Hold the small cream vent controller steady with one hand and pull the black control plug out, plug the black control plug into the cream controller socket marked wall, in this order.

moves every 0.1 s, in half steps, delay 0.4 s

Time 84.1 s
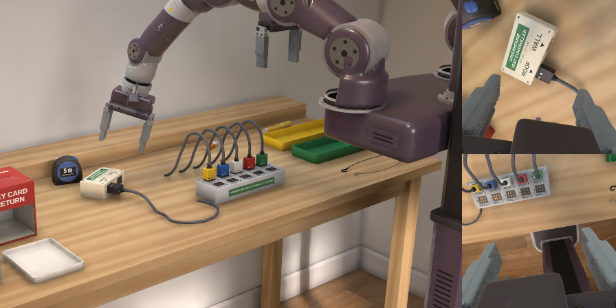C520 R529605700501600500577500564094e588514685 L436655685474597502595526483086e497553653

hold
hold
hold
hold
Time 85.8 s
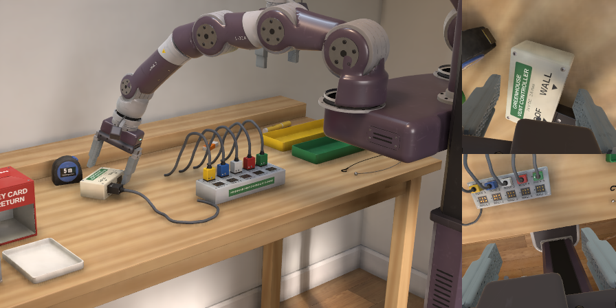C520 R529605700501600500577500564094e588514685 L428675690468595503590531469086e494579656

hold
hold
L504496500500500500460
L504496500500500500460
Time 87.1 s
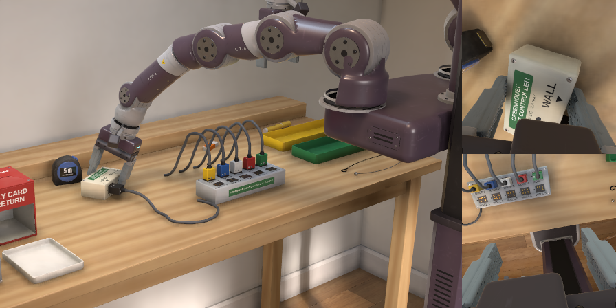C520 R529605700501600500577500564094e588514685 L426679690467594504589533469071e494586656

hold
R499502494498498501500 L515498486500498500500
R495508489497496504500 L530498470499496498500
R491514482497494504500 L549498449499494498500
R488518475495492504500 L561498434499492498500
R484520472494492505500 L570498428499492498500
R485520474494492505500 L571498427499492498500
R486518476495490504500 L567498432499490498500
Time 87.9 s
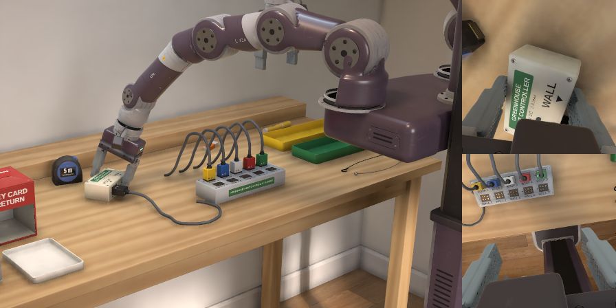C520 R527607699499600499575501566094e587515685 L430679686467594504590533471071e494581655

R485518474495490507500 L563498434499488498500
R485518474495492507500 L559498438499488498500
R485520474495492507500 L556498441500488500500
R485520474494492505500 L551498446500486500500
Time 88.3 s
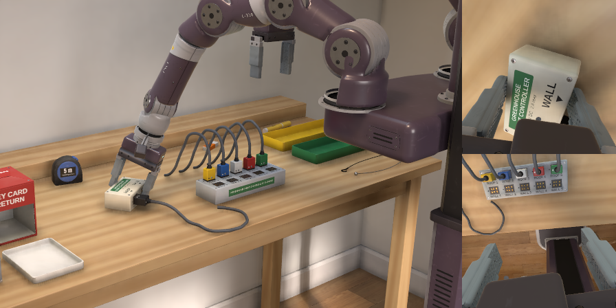C520 R524611693497600494571506570094e584517684 L444678671467594502591532476071e496567651

R485520474494492505500 L547498450498486501500
R483518475496492506500 L543498452498484501500
R484518477496490506500 L539498457500484500500
R485518474495490507500 L535498463500486500500
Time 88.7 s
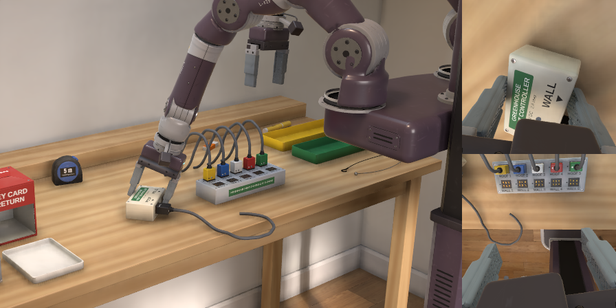C520 R520616688494599490566511574094e581519683 L456678659467595499593532484071e504563644

R485518474495492507500 L530500470500488500500
R487516478496494506500 L522500476500490500500
R489514483496494506500 L516504483499492498515
R493510486 L511504490
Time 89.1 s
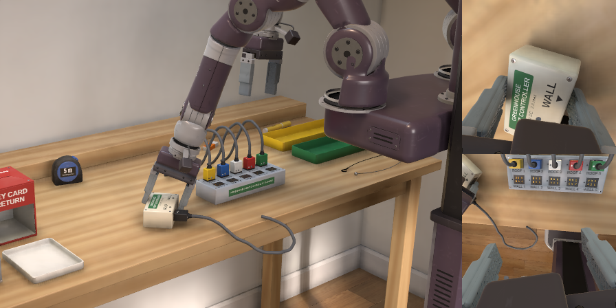C520 R516620682491599487560516578094e578522682 L465678649468595496595532494071e512562638

R497506490497496504500
R500502496
hold
hold
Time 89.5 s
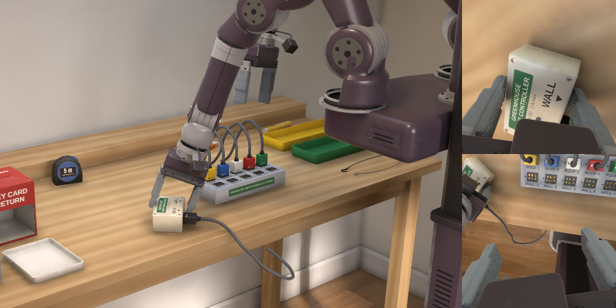C520 R513624678488598483556521580094e576525681 L469679645469595493595531500086e516562635

R504498498
hold
hold
hold
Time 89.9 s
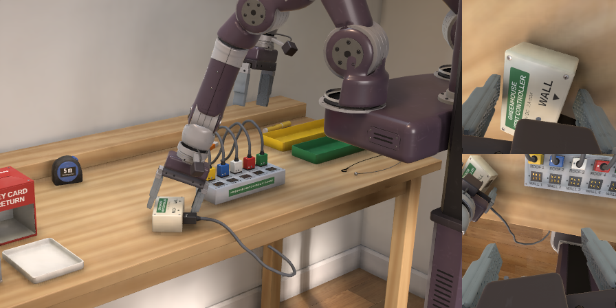C520 R513625677487598482554522581094e575526681 L469679645469595493595531501086e516563635

R503498501
hold
R504496500
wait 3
Le493496504
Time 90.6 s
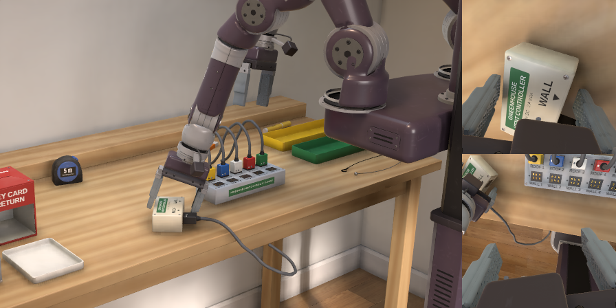C520 R513625677487598482555522581094e575526681 L469679645469595493595531500086e516563635

Re496500500 Le484492508
Re498502501 Le478490511
L502498499
L500498500501500502500
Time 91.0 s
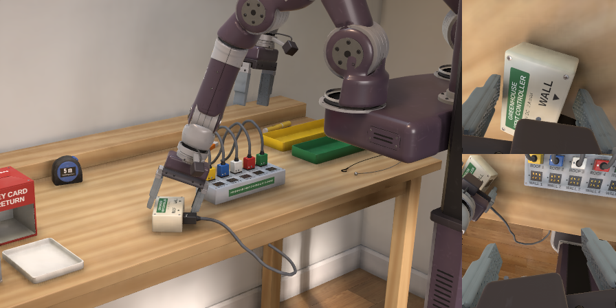C520 R513624677487598482555522581094e575526681 L469679645469595493595531500086e516563635

hold
hold
hold
R503498501
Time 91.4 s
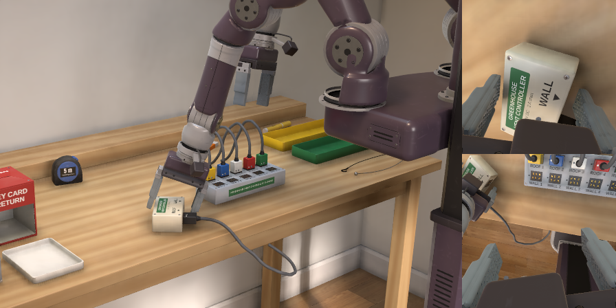C520 R513624677487598482555522581094e575525681 L469679645469595493595531500086e512561636

L503498501
hold
hold
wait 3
R492518484497494504460 L507492501505500488500
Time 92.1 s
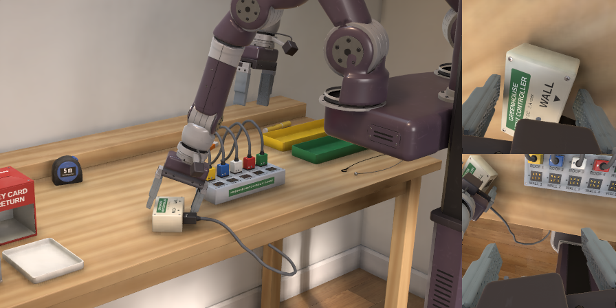C520 R513624677487598482555522581094e575525681 L469679645468595493595532501086e513561636

R480538468493488508460 L510484502511500477500
R472548460492484511460 L505480497513500471500
R472548460493484512486 L500482496514500469500
R473550458492484515500 L497484495515502466500
R469554455490482516500e472550489 L498486492516502461500e424488468
R467558451491480518500 L502500486521502452500e450522447
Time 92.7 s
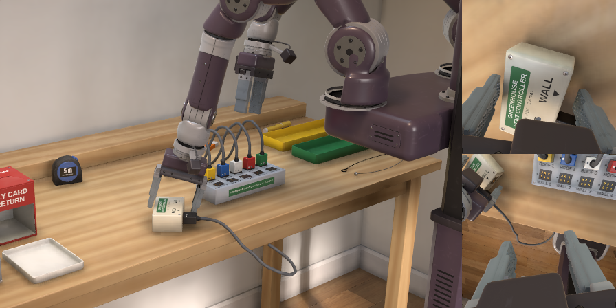C520 R510630673485596478549526583054e573529680 L470677645478598498598522502086e507557637

R466564448491480518500 L513508476520502437500
R460558446492480520500 L519500457510502429500
R462564445490480520500 L521510447500502440500
R463564447491482522500 L511514472502500468500
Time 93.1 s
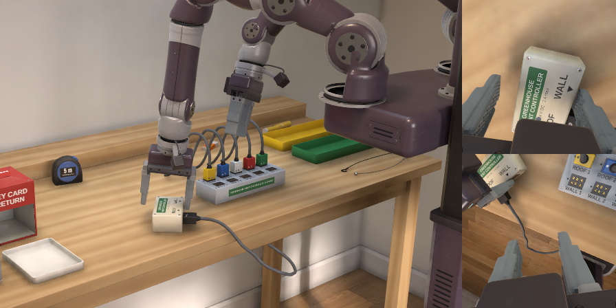C520 R503641664480593470535535587044e566537678 L466675647491599509600508503086e489549637

R466562450491482522500 L508510503505500488500
R470556457493484521500 L509506505501500497460
R478546464495486518500 L505502502500500500460
R485532474497490512500 L502502499501500502460
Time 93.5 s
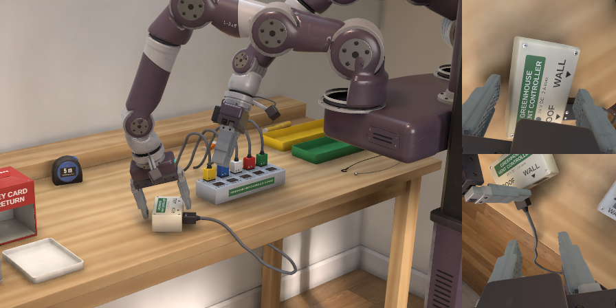C520 R495655652473588461517544588044e561553675 L468677643528594520596471501086e483559627

R492516488497496508500 L506510499501500502490
L506516499501500502490
R500500500 L506516499499500503490
hold
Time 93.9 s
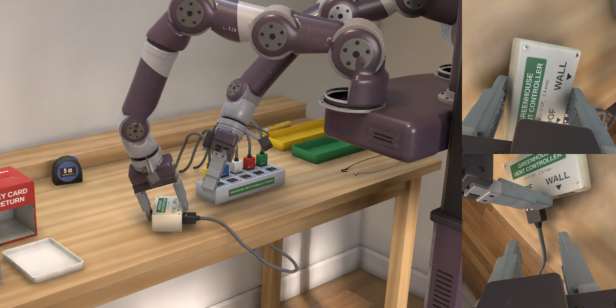C520 R489666643467583454501549587044e558569672 L469677644531593521595469500071e482562626

hold
hold
hold
hold
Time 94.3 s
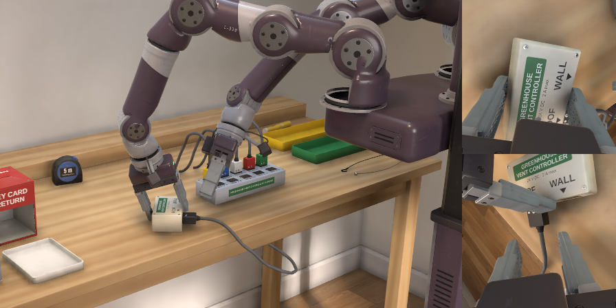C520 R488667643466581453499550587044e558573672 L469677644530593521595469500070e482562626

hold
hold
R499498498
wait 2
R490518489499500498496
R479536479501502497500
R477542476
R482536477
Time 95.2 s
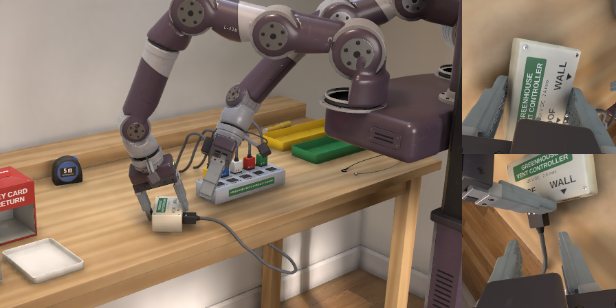C520 R488668642466581453499550587044e558573672 L469677644530593521595469500070e482562626

R488528484
R491520487
R494512492
hold
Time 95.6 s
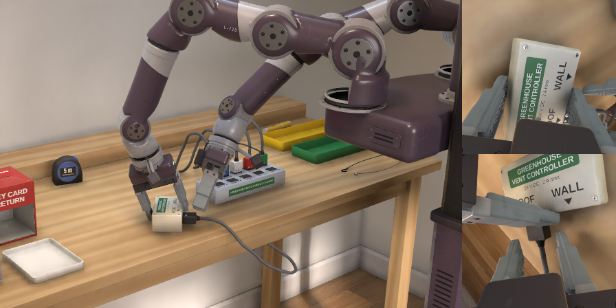C520 R484675638467582453501550587040e556581669 L469677644530593521595469500070e482562626

R499500498
hold
hold
R500498500500500500460
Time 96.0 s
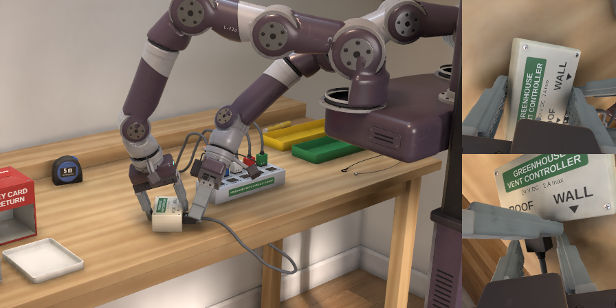C520 R482679636467582453501550587040e556588668 L469677644530593521595469500070e482562626

hold
hold
R502498499
hold
hold
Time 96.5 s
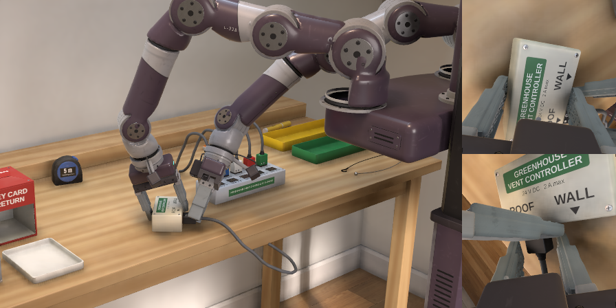C520 R482679636466582453501550587035e556589668 L469677644530593521595469500070e482562626

hold
R506498499 L502516499500502500500
R513498498 L500516500500504500500
R518500500499500503500 L497516499501506502500
R524500499 L496516500501506502500
R529500499
R530500498
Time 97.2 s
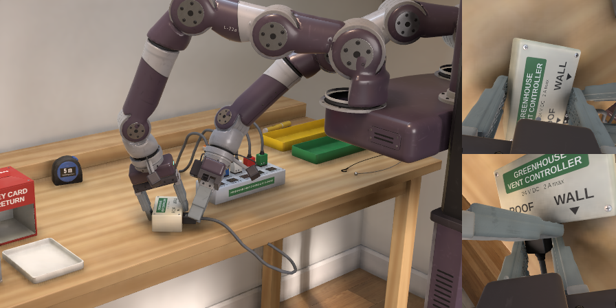C520 R482679636466582454501549587030e556589668 L469678644530593521595469500070e482562626

R526500498
R522502500 L497514499502500504500
R513508491 L503508501501494502500
R513510494 L504502500501494502500
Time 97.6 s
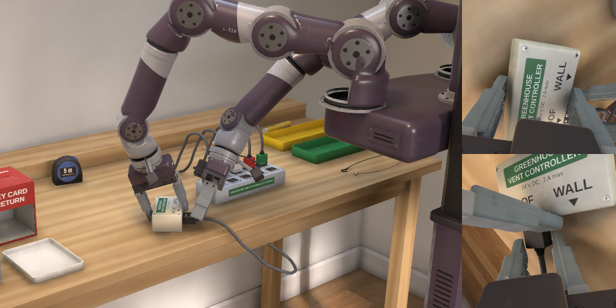C520 R484679636463581454500549587031e557586667 L469678644532593520595468499071e482563626

L504500500
hold
hold
hold
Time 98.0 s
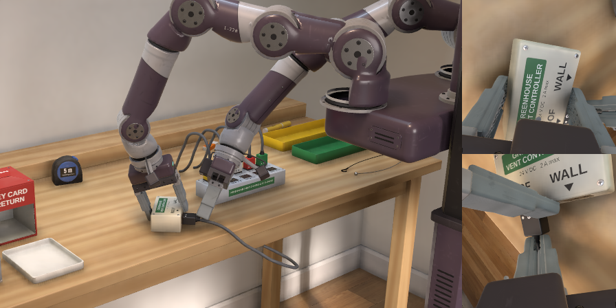C520 R487678636464581454500550587005e558584668 L469678644530593521595469497070e482563626

hold
L503500501
hold
hold
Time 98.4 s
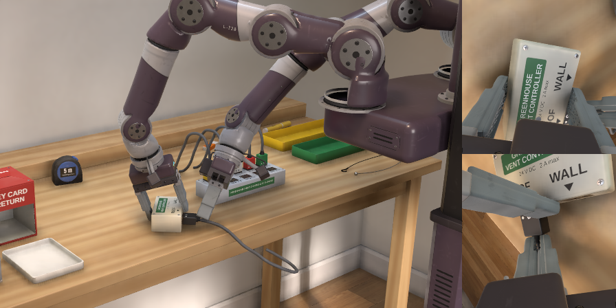C520 R487678636464581454500550587005e558583668 L469678643529593521595470499070e482561626

hold
R512506497499498498534
hold
L503502501499498498500
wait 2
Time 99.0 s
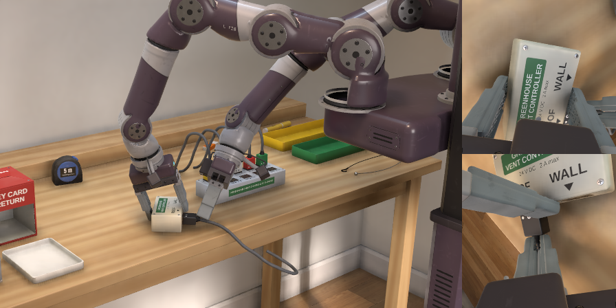C520 R487678636464581454500550587005e558583668 L469678643529593521596470499070e482561626

R493498499501502497500
R483494497501504497500
R477494498 L502506499500500500500
R478498500 L502510499501502502500
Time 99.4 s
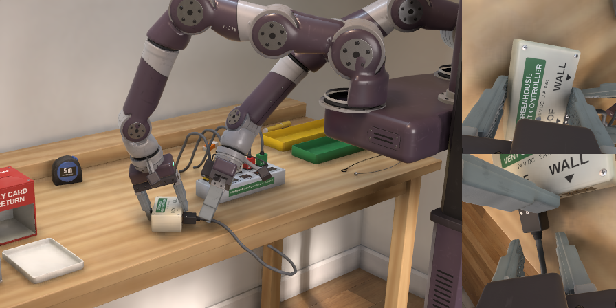C520 R488679636465581453500550587039e558584668 L469677644530593521595470499070e482562626

R485502501 L502512499
R489502501 L502512499
R494500501
hold
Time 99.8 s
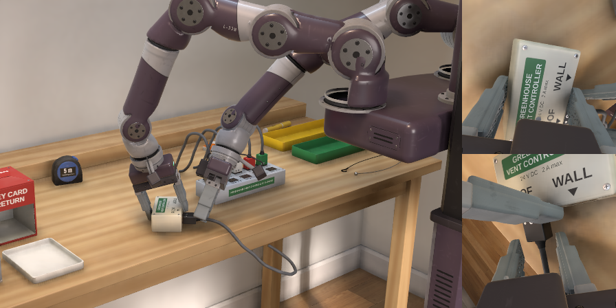C520 R485678635466582454502550587039e557585667 L469677644529593521595470499070e482562626

hold
R499500498500500500461
hold
hold
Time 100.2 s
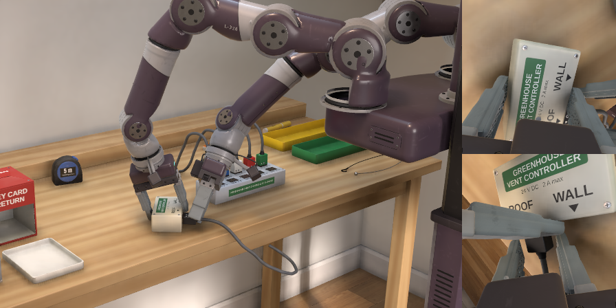C520 R482679636466582454502550587039e556588667 L469677644528593521596471499070e482562626

R500498500
hold
hold
hold
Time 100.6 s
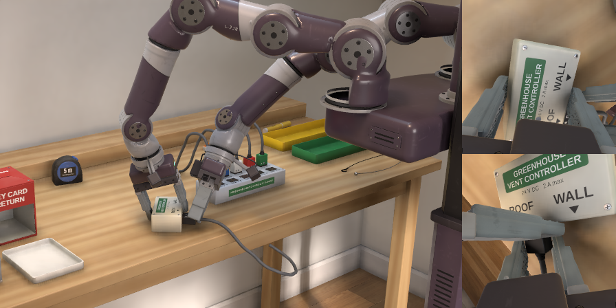C520 R482679636466582454502550587030e556589667 L469677643529594521596471499070e482562626

R504498500500498500500
R507496501499494498500
R512496501 L497512499500502500500
R514496502499496498500 L495510498
R516498501 L495510498501504502500
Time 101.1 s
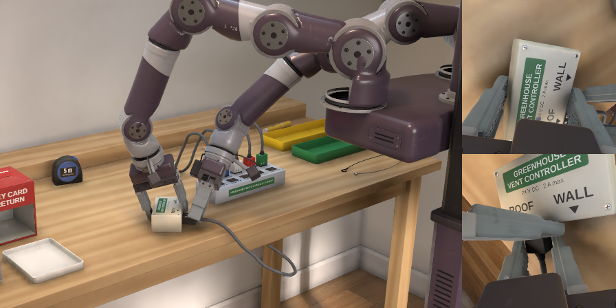C520 R482679636466582454502549587030e556588667 L469677643529593521596471499070e482562626

R518498500500498496500 L492510497
R521498501499498494500
R522500500 L490510498
hold
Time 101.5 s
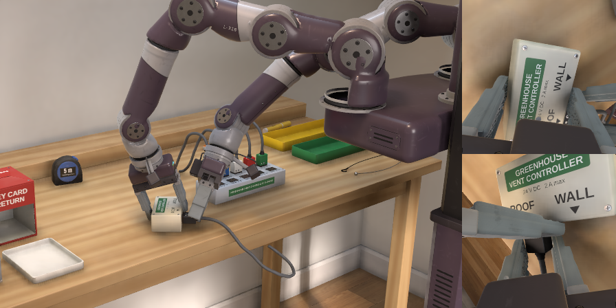C520 R482678636466582453500550587030e556588668 L469677644530593521595469499070e482562626

R516502501
L490510498500504504500
hold
hold
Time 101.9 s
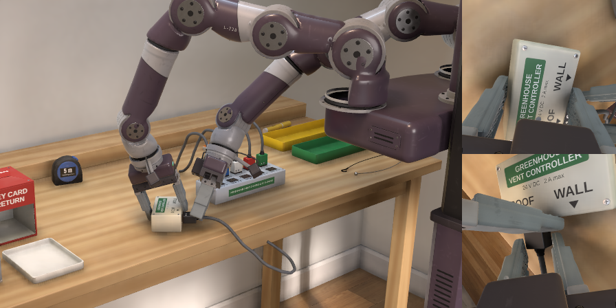C520 R483678636467582453500550587030e556587668 L469677644530593521595469499070e482562626

R517504498
R517506498
hold
R516508497
R518508496 L490508498
hold
R519508497
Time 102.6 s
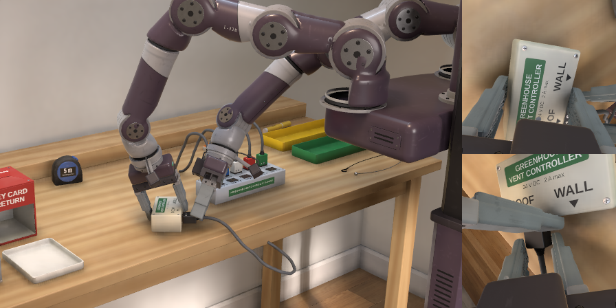C520 R483678636467582453500550587030e556587668 L469677644530593521595469498070e482562626

hold
hold
hold
hold
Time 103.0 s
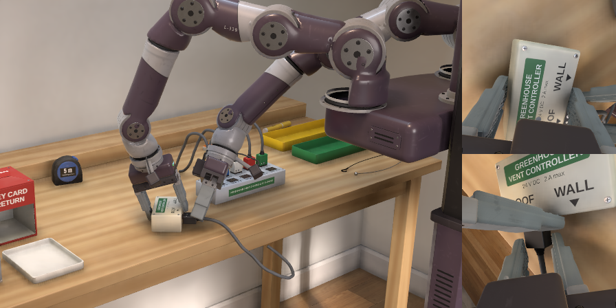C520 R484678636466582453500550587030e556587667 L469677644530593521595470498070e482562626

R517506498500494496500
R518506500499492498500
R511508504498490501500
R507514496500490500500
R506516495501496497500
